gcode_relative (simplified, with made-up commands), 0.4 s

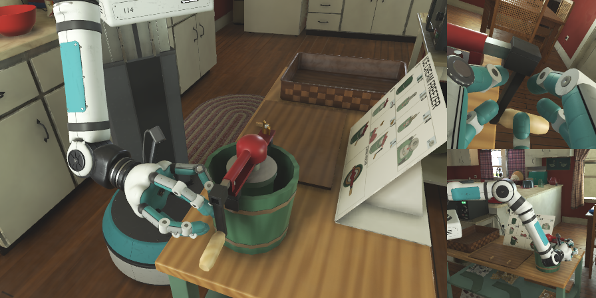R 773 -139 174, 85 51 -14, 35 -74 -57, 39, tips 0 -34 146, 21 -6 147, 14 20 147, -14 20 145, -31 -11 146. Camera 1132 -288 572, -73 38 -57, 49 87 -4

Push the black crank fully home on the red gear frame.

G91 G1 X-24.4 Y-13.3 Z41.5 A2.1 B20.6 C14.0 S58.9
M100 (thumb) 0.0 -6.5 0.1
M100 (index) 10.1 -3.6 -0.1
M100 (middle) 6.7 8.4 0.4
M100 (ring) -5.2 7.0 1.0
M100 (little) -8.0 -3.1 0.2
